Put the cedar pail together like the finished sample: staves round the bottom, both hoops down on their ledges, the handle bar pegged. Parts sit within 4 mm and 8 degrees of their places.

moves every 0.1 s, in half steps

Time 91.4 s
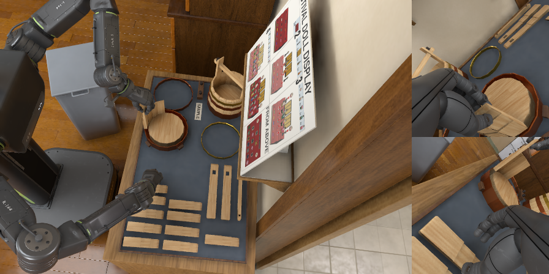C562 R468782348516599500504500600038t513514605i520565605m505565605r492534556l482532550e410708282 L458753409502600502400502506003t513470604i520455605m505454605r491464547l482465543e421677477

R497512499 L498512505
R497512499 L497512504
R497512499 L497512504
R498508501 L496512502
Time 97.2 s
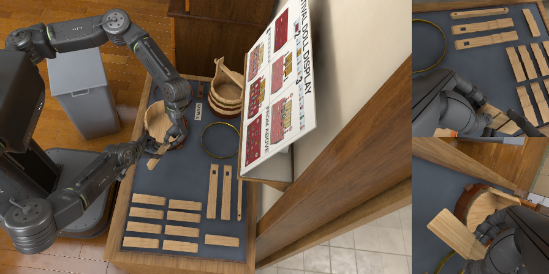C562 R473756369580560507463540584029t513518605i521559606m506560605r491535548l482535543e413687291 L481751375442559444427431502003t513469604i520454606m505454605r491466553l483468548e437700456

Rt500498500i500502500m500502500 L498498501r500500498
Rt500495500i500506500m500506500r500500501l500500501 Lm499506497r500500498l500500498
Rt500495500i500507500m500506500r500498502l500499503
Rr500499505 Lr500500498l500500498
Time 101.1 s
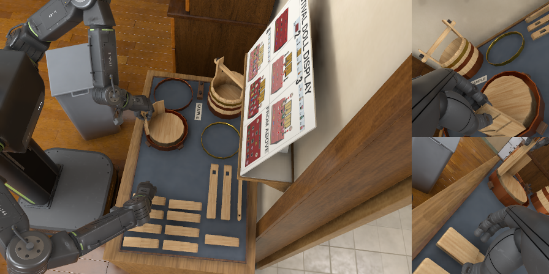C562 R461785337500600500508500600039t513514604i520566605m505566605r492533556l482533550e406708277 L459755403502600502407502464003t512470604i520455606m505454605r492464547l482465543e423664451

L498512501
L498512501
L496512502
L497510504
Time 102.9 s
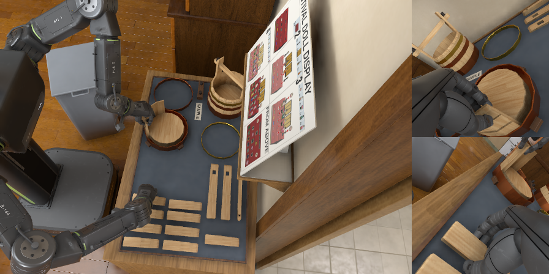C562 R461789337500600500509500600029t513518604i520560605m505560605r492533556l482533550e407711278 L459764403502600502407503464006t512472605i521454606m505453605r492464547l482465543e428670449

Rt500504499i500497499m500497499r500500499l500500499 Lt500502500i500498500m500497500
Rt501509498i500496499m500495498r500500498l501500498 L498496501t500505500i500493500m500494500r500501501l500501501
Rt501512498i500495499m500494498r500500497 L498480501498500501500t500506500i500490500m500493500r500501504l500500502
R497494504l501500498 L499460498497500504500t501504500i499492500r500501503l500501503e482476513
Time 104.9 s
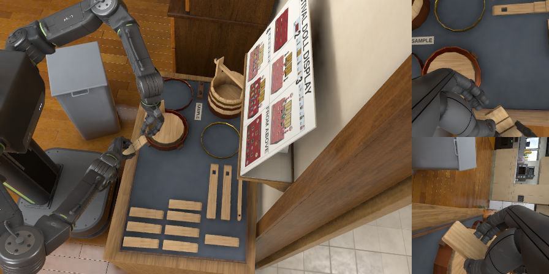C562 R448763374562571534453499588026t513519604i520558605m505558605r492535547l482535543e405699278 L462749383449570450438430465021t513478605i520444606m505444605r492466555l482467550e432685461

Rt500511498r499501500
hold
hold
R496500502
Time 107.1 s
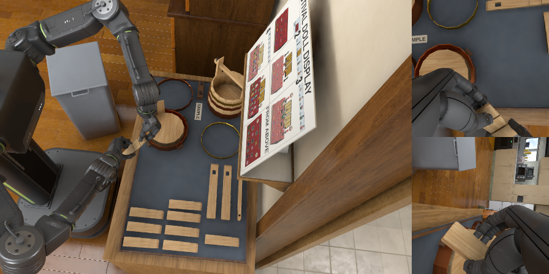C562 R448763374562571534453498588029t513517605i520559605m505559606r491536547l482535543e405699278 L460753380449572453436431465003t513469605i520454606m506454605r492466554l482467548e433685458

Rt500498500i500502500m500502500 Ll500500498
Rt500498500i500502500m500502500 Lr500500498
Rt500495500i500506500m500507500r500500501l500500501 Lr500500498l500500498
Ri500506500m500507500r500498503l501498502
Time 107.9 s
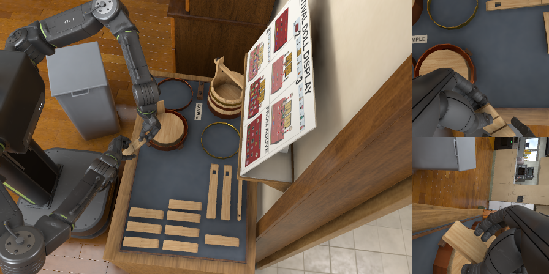C562 R448763374562571534453498588042t512512605i520566605m505567606r491534552l482533548e405699278 L460753380448572453436431465002t512469605i520455606m505454605r492466549l482466544e433685458

hold
Rr500500502 Lr499499499l500499499
R494496501r500500502
R481478485497502504500
R471462463498506510500 L499498503503500496500
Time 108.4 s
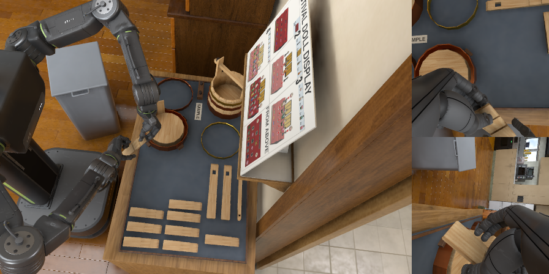C562 R447762373562571534453498588042t512512605i520566605m505567606r491534555l482533550e404699277 L460753380448572453436431465003t512469605i520455606m505454605r491466548l482465543e433685458

R479466439495514521500r500500501 L503490510513494480500r500499499e489462487
R497482419492522533500t500501500m500499500 L506480517526486458500e477428476
R520504405488530544500t500505500i500497500m500497499 L510472524534480443500
R536516397487536551500t500501500i500499500m500498500 L511470526538478437500
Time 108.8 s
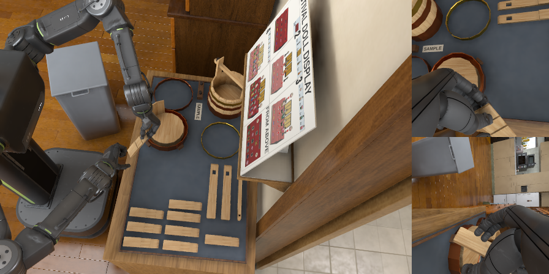C562 R446759361553581525463495593040t513513605i520566605m505566605r491534555l482533550e395699270 L461751382465584459428448454002t512469605i520455606m505454605r491465547l482464543e430676455

R546524394487538555500m500499500 L510474529539478436500
R549524393487538555500t500499500e496502497 L511478530539480438500e471440438
R550526390487538555500e507498505 L505488533531484446500e484468454
R549528393487538554500e517496512 L501502538524486459500e495486471
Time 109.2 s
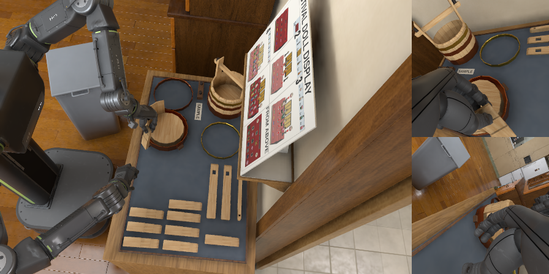C562 R453763342528595510486494599039t512514605i520565605m505565605r491534555l482533550e393700269 L464748387501597477422486439002t512469605i520455606m505454605r491465547l482464543e425665446

R546538403487536549500 L495518543513492473500
R539550418487530542500 L489528546508494485500
R529574441490522530500e530538516 L488524535504498494500
R517586462494514519500
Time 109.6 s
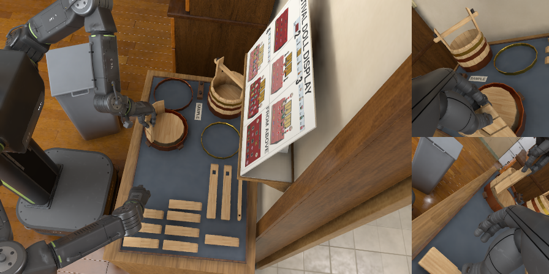C562 R459772327504600502505498600039t512514605i520565605m505565605r491534555l482533550e397703271 L464751394514598483424500435002t512469605i520455606m505454605r491465547l482464543e425665446

R507570483
hold
hold
hold
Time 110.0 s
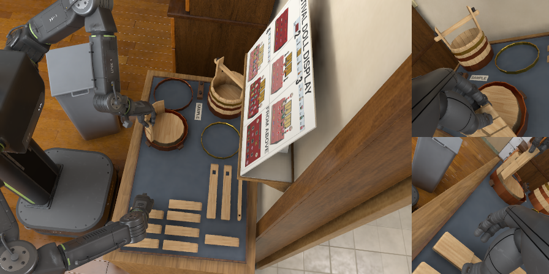C562 R460781325500600500508500600039t512514605i520565605m505565605r491534555l482533550e399708272 L463752395514598484424500435002t512469605i520455606m505454605r491465547l482464543e425665446

hold
hold
R498498501
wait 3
R500500500 L497500504
R500504500 L496504506501498497500
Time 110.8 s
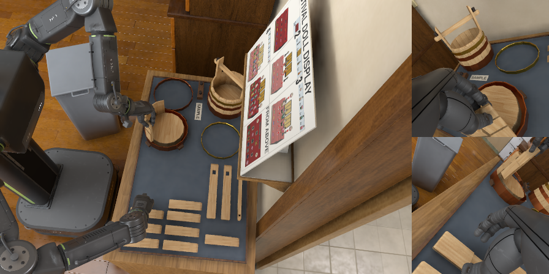C562 R460781325500600500508500600039t512514605i520565605m505565605r491534555l482533550e399708272 L463752395514598484424500435002t512469605i520455606m505454605r491465547l482464543e425665446

R498510501 L494506510503496496500
R498512501 L492508511504494496500
R498512501 L494508510504494496500
R498512501 L495510507
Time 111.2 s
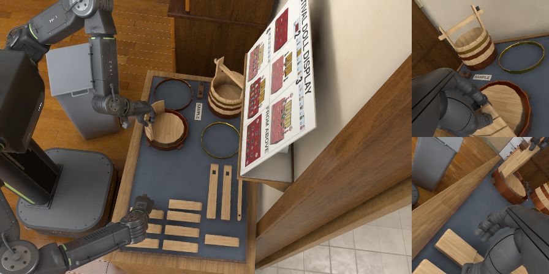C562 R460783325500600500508500600039t512514605i520565605m505565605r491534555l482533550e400709272 L463754396516598486426503433002t512469605i520455606m505454605r491465547l482464543e425666445

R498514501 L496510506
R501514502 L496512504
R501510502 L497512504
L496514502
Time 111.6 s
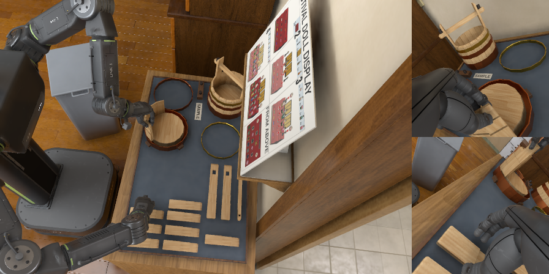C562 R460785324500600500508500600039t512514605i520565605m505565605r491534555l482533550e400710273 L462756397517598487426504432002t512469605i520455606m505454605r491465547l482464543e426667444

L496514502
L496512502
L497510504
hold
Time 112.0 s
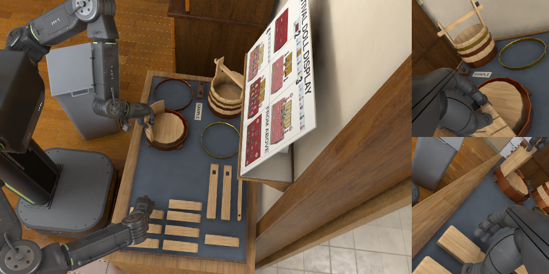C562 R460785324500600500508500600039t512514605i520565605m505565605r491534555l482533550e400710273 L462758397517598487426504433002t512469605i520455606m505454605r491465547l482464543e427668444

hold
L498500501
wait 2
R496506502 L498508501
R496514502 L498518501
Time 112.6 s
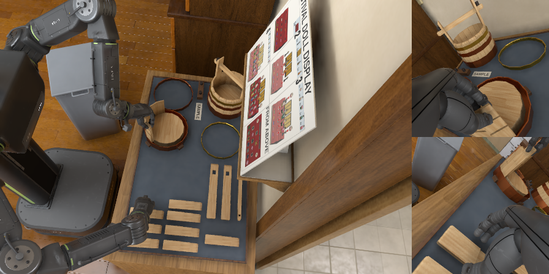C562 R460785324500600500508500600039t512514605i520565605m505565605r491534555l482533550e400710273 L462758397517598487426504432002t512469605i520455606m505454605r491465547l482464543e427668443

R496520502 L498526501e510514484
R498520501t500503500i500497500m500497500 L498528501t502490497i499506498m500505498r500499500
R498514501499500498500t500505500i500495500m500495500 L498522501t501497499i500502499m500502499
R498508501t500505500i500495500m500495500 L497514504t500501500i500499500m500499500r500501500
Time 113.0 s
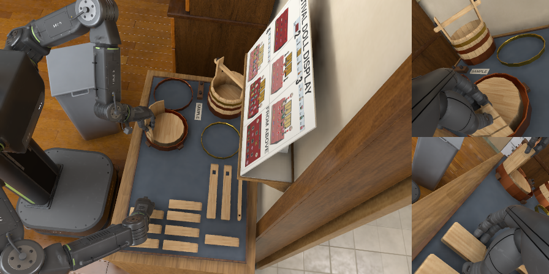C562 R460789324500600500508500600034t513516605i520563605m505563605r491534555l482533550e401712273 L462763396517598487426503432003t513470605i521455606m505454605r492464547l482464543e429671441

Rt500505500i500495500m500495500 Lt500501500r500501500
R498500501t500504500i500495500m500495500 Lt500501500i500498500m500498500
Rt500502500i500499500m500499500 Lt500502500i500497500m500497500
Rt501506498i500498499m500498498r500500499 L498496501t500505500i499493500m500494500r500500501l500501501
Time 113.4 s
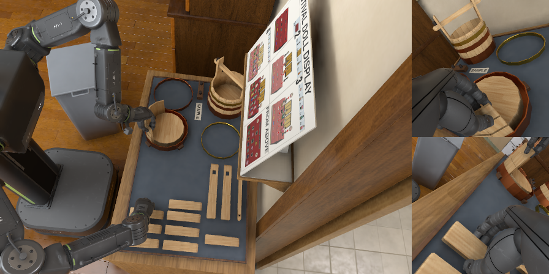C562 R460789324500600500508500600028t512518605i520559606m505559606r491534555l482533550e401712273 L462764397517598487426503432008t512472605i520452606m505451605r492465547l482464543e429671441

Rt501511497i499496499m500496498r500500497l501500498 L500476500499502498500t500506500i499491500m500493500r500502502l500500502
R497496504t501512497i499494499m500495498 L502454499498506501500t500504500i500494500r500501505l500501503
R497474508498498496500m500494499 L510436497497514504500l501502505
R499450516494496492500i499493499r500500498l500500498 L517428494494524505500r500500503
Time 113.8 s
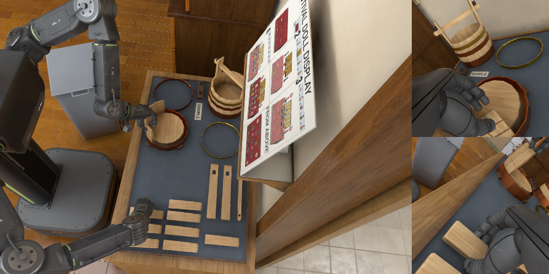C562 R460789325501600500507500600026t513520604i520559606m505559605r491534553l482533548e401712273 L463758396516598486424503435020t512477605i520444606m505445605r492466551l482466546e427668444

R503428537485492479500m500494498r500500498e498446501 L529422490489538510500r500500502l500500502
R507418559478486464500r500500498l500500498e507430510 L537420484487548513500r500500502l500500502
R509412581469480451500e514422520 L543418483485554514500e486512588
R509410594465476444500r500500498l501501498e522422531 L545418482485556514500r500500502e494524581
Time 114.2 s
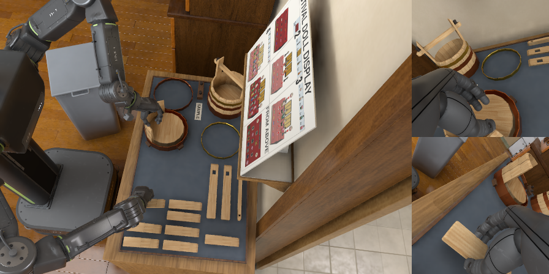C562 R462776332518598489502511599026t513520604i520558606m506558605r492534551l482533546e401702274 L468745393504597477411493455020t512477605i520444606m505445605r492466554l482467550e423665456

R511410602462474438500e529428541 L547418483485558514500e498530568
R512410604462472436500e536436549 L547416483483560515500e501530551
R513410603461472435500r500501498l500500499e541440560 L548416480483560515500
R515410602461472435500 L546418479483560515500
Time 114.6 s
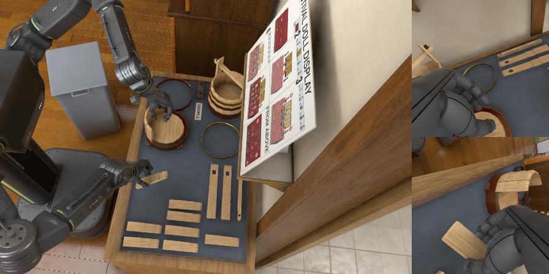C562 R465761348553581474494534594026t513520604i520558606m506558605r492534549l482534544e406690281 L475732390486594470403482487020t512477605i520444606m505445605r492467555l482467550e423670466

R515412602460472433500 L543424479483558515500
R517412601460474433500 L538436477484554513500
R517412601460474433500 L523462475487544511500
R516416595464474437500 L510490475490534507500
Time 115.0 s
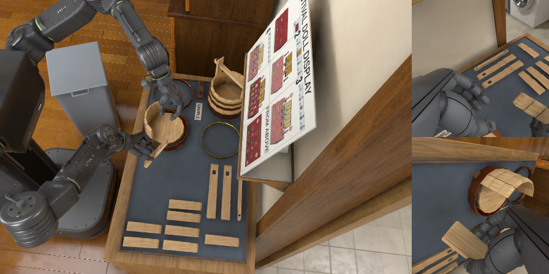C562 R469746364582548469498557582026t513520604i520558606m506558605r492535548l482534543e414681295 L482721386469590469405474519020t512477605i520444606m505444605r492467555l482467550e427677465

R509440567475480454500 L499504480494520505500
R503466537 L497506490496510502500
R499488512495496489500
hold
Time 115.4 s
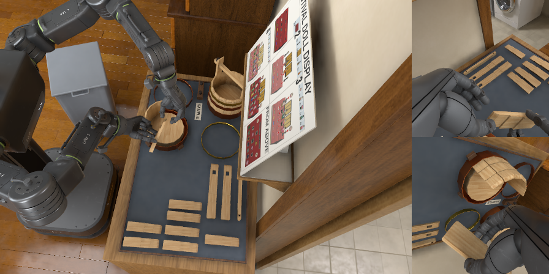C562 R471738373592528472503565576026t513520604i520558606m506558605r492535548l482534543e417678303 L482721383464588470408472528020t512477605i520444606m505444605r492467555l482467550e429679463

hold
hold
L492508497501500497500
L486516494502500495500
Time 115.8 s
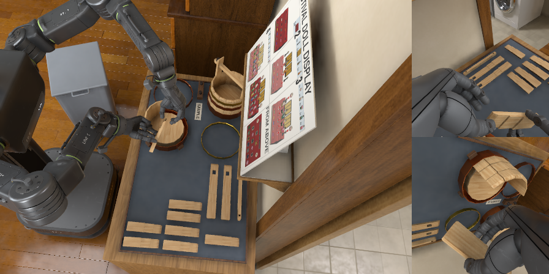C562 R471738373592527472503566575026t513520604i520558606m506558605r492535548l482534543e417678304 L481722383465589470408473528020t512477605i520444606m505444605r492467555l482467550e429680463

L480522492501498493500
L480522492501498493500t500496500i500505500m500503500
L484516495t500494500i500507500m500505500
L491510496501500497500t500494500i500507500m500505500
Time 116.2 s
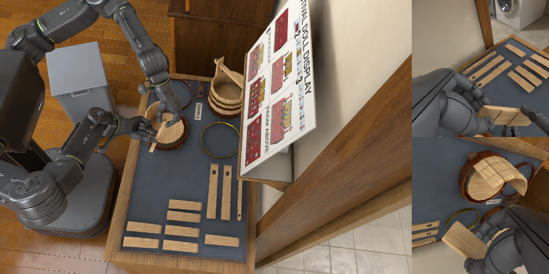C562 R471738373592527472503566575026t513520604i520558606m506558605r492535548l482534543e417678303 L479726382468590470407476527012t512473605i520449606m505448606r492467555l482467550e428679465

L494506496t500494500i500508500m500505500
L496502497t500494500i500507500m500505500
Lt500494500i499506499m500505500
Lt500499499i499503498m500506499
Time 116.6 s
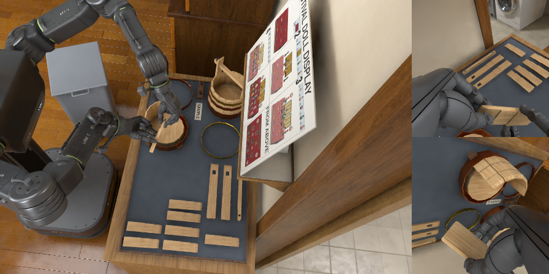C562 R471738373592527472503566575026t513520604i520559606m506558605r492535548l482534543e417678303 L479726382468590470407476527004t512471606i521455606m505453606r492467555l482467550e429679465

Rt499511498i500494498m499495499r500501499l500501499 Lt500494498i499506498m500501499
R498498501t499508498i500495498m499496499 Lt501488496i499506498m500501498r500500499l500500499
Rt500503500i500499500m500499500r499500500l500500501 Lt502482494i499506498m500502498r500500498l500500498
Rt501500500i499501501m501501500r500499501l500499501 Lt502481494i498507498m500504498r500500497l501500498
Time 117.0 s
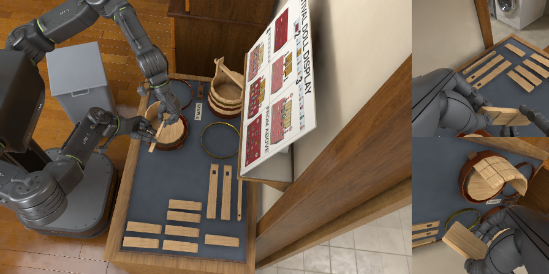C562 R471738373592527472504566575027t512519604i520559606m505559605r491535547l482535543e417678304 L479726382468590470407476527002t512470605i521457606m505454605r492467554l482467549e429679465

Rt501499500i499501501m501501500 Lt502483495m500505498l501500498
Rt501498500i500502500m500502500 Lt503484495r500500498l501500498
Rt500497500i500502500m500502500 Lr500500498l500500498
Rt500494500i500507499m500505500r500500501l501500501
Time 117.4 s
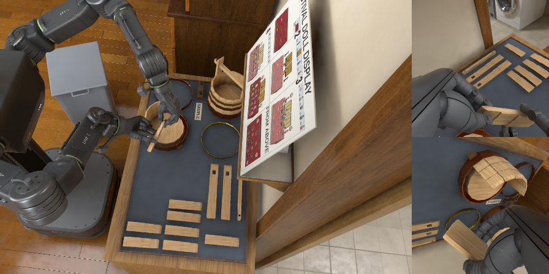C562 R471738373592527472503566575032t513517604i520562606m506562605r492534548l482534544e417678304 L479726382468590470407476527002t512469605i521456606m505453605r492467551l482467546e429679465

Rm500505500r500500503l500500502 Lm499507497r500500498l500500498
Rm500504500l500499503
Rr500500505 Lr500500498l500499498
Rl501498503
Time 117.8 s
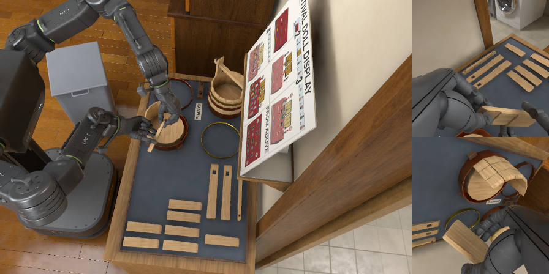C562 R471738373592527472503566575042t513513604i519567605m506566605r492534553l482533547e417678304 L479726382468590470407476527002t512470605i521456606m505454605r492467549l482466544e429679465

Rr500500504l501499502
R491498500r500500502 Lt504484494r500499499l500499499
R467496496504502507500l500500501e491488496
R443496488509506513500 L499500503501504497500
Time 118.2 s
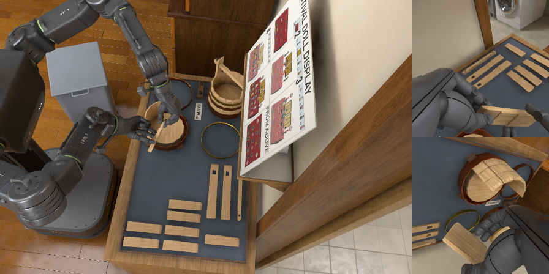C562 R468738373591529472503565576042t513512604i519567605m506566605r492534555l482532549e416677303 L479726382468590470407476527002t512469605i521456606m505454605r492466548l482465543e429679465

R441506462516512528500 L503506519501524488500e499512516
R454522431525518541500t500501500i501498500m500499500l500501501 L509516536502546477500r499499499e500528531
R476538402533522553500t500505500i500498500m499497500 L513524549503562470500
R489550385538524559500t500501500i500498500m500499500 L516526555503568465500
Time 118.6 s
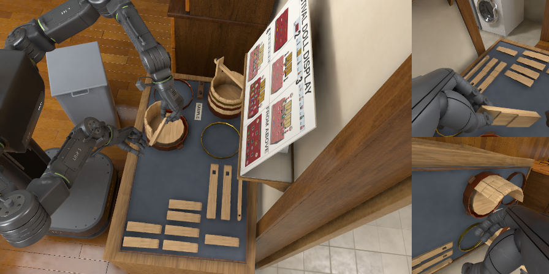C562 R461743361579553469497554584038t513515604i520566605m505565605r492534555l482533550e410678292 L481729388473594479414487550002t512469605i521456606m505454605r491465547l482465543e428683469

R497556377539526561500 L517526556505572464500
R497556374540528563500m500501500 L516526559505572464500
R499558373540528563500 L516526559505572464500
R499558373540528563500 L515528562505572464500e496552531
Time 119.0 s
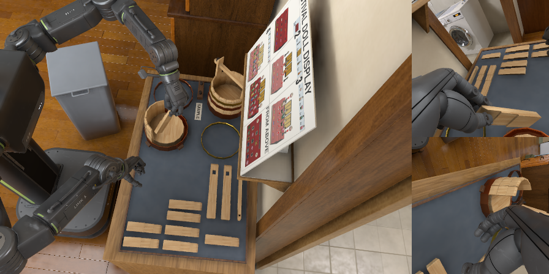C562 R460753341550583475495531595039t513514604i520565605m505565605r492534555l482533550e398688275 L484734397487599489440501580002t512469605i521456606m505454605r491465547l482465543e428692477

R499560373540526563500 L515528562504574462500e496548527
R499562373540526563500 L514528560504574462500
R499566382538524559500 L515528562504574462500
R498576394535522552500 L515528562505572464500
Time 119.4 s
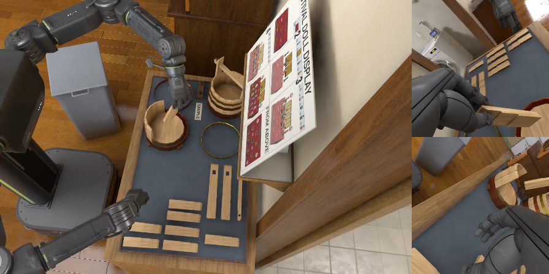C562 R459765320514599491502509600039t513514604i520565605m505565605r492534555l482533550e392700268 L487738407505600493479507597002t512469605i521456606m505454605r491465547l482465543e427700481

R499592422525516537500e515550504 L515528562505572464500
R497602450514510524500 L514528560505572464500
R497578477506506513500 L514528560503572465500
R497544490 L509530558504568467500e500522500
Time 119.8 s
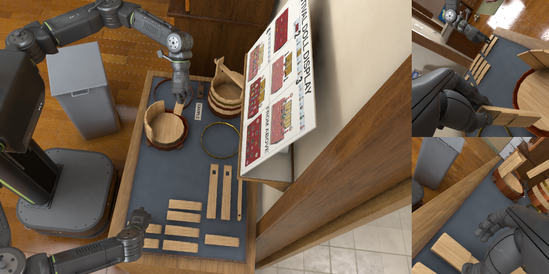C562 R459780312500600500508500600039t513514604i520565605m505565605r492534555l482533550e394708268 L491743417521597490521506598002t512469605i521456606m505454605r491465547l482465543e426707483

L498532550504558471500
L487534540503544479500
L470538526502528486500
L462538514
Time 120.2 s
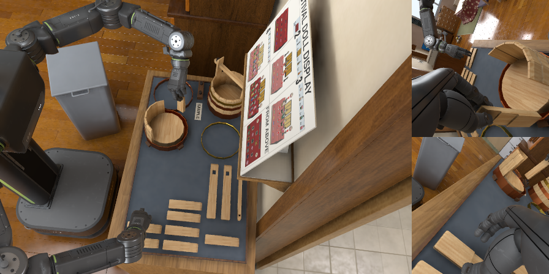C562 R459781312500600500508500600039t513514604i520565605m505565605r492534555l482533550e394709269 L489749423530594485544500590002t512469605i521456606m505454605r491465547l482465543e425710485

L468528507501506497500
L479514504
hold
hold
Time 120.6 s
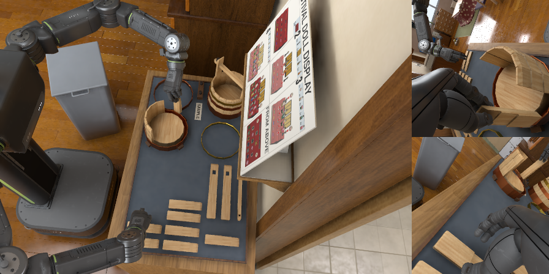C562 R459781312500600500508500600039t513514604i520565605m505565605r492534555l482533550e394709269 L486752424530594485545500589002t512469605i521456606m505454605r491465547l482465543e422712488

hold
R498500501
R498504501 L495500503497496499500
R498508501 L490504503495490498500
R498510501 L488506504492488497500m500507496r500499500
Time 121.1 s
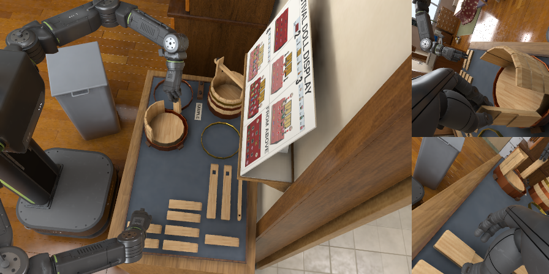C562 R459782312500600500508500600039t513514604i520565605m505565605r492534555l482533550e394709269 L485753424531594484542501591002t512469605i521456606m505454605r491465547l482465543e421712489

R498512501 L487508506490486498500
R498512501 L489508505
R498514501 L493510504495494498500
R498512501 L496512500
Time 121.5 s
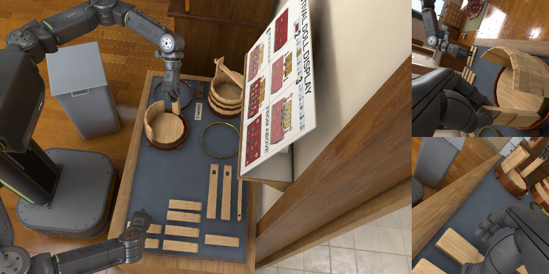C562 R459784312500600500508500600039t513514604i520565605m505565605r492534555l482533550e395710269 L484754425533593482538504593002t512470605i521456606m505454605r491464547l482465543e419714492

R498512501 L496512502
R498508501499498498500 L496514502
L498512501
L498512501
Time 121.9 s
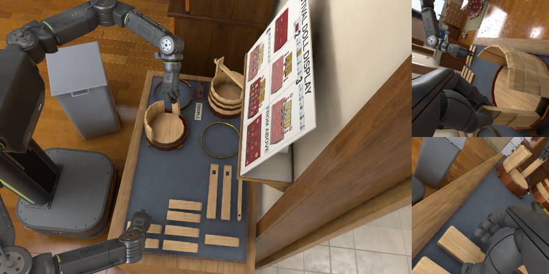C562 R459785312500600500508500600039t513514604i520565605m505565605r492534555l482533550e395711269 L484757425533593482538505593002t512470605i521456606m505454605r491464547l482465543e418715493

L498512501
hold
L498498501
hold
